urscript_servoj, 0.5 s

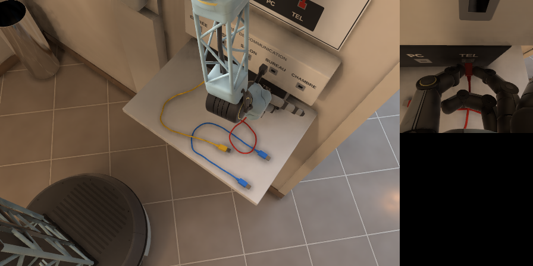R joints 34 74 -7 100 -41 -41 101, 700 -388 940, 67 -5 -74, -6 -100 2, 10, tips 0 -13 177, 30 129 153, 0 21 177, -30 -25 120. Torso joints 858. Camera 163 -539 1780, 35 24 -91, 60 -80 2
servoj([0.5891, 1.2929, -0.1150, 1.7396, -0.7071, -0.7182, 1.7691])
rq_move(238)
set_thumb([0.000, -0.013, 0.177])
set_index([0.030, 0.129, 0.153])
set_middle([0.000, 0.021, 0.177])
set_ring([-0.030, -0.025, 0.120])
set_torso([0.858])

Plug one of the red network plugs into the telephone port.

servoj([0.5887, 1.2942, -0.1131, 1.7343, -0.7074, -0.7167, 1.7706])
rq_move(225)
set_thumb([0.000, -0.017, 0.176])
set_middle([0.000, 0.024, 0.176])
set_ring([-0.030, -0.026, 0.120])
